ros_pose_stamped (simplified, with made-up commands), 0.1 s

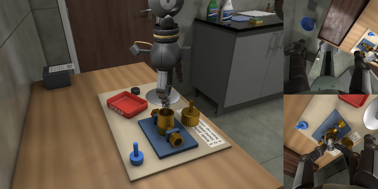R 425 -418 151, 0 1 -100, -89 -46 0, 18, tips 0 -19 145, 23 90 139, 0 17 146, -23 92 138. L 557 -11 392, 0 0 -100, 0 -100 0, 126, tips 0 76 145, 23 -74 147, 0 -74 147, -23 -74 147. Camera 794 -105 428, -58 -65 -50, -72 69 -5
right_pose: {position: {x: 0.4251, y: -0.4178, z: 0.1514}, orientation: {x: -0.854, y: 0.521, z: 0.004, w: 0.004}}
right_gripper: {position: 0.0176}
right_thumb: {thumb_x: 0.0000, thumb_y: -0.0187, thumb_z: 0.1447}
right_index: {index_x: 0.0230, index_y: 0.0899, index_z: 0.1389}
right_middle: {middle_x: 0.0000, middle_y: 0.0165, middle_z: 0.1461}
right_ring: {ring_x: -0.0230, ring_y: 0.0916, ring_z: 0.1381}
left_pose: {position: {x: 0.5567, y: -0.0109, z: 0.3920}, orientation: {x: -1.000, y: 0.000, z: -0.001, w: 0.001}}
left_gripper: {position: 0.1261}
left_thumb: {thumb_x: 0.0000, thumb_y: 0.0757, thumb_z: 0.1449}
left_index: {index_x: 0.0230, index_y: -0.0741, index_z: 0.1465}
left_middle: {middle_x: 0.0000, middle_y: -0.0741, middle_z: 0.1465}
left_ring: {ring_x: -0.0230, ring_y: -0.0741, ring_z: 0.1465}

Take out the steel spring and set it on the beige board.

right_pose: {position: {x: 0.4147, y: -0.4325, z: 0.1614}, orientation: {x: -0.830, y: 0.558, z: 0.004, w: 0.003}}
right_gripper: {position: 0.0030}
right_thumb: {thumb_x: 0.0000, thumb_y: -0.0109, thumb_z: 0.1421}
right_index: {index_x: 0.0230, index_y: 0.0836, index_z: 0.1427}
right_middle: {middle_x: 0.0000, middle_y: 0.0048, middle_z: 0.1420}
right_ring: {ring_x: -0.0230, ring_y: 0.0871, ring_z: 0.1410}
left_pose: {position: {x: 0.5570, y: -0.0108, z: 0.3918}, orientation: {x: -1.000, y: 0.000, z: 0.000, w: 0.001}}
